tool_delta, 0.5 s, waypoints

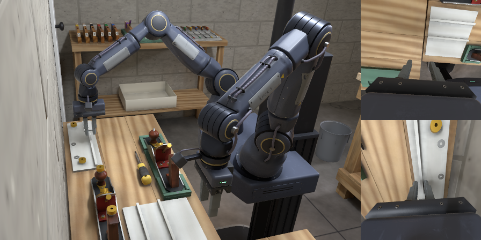R -297 695 1185, 0 100 0, -95 0 -32, 16. L 101 582 676, -1 100 0, -30 0 95, 47. Base. Camera 1612, 3 47 88, 100 -6 0

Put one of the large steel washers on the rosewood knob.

R501502535500500500500 L500500500 B500500500
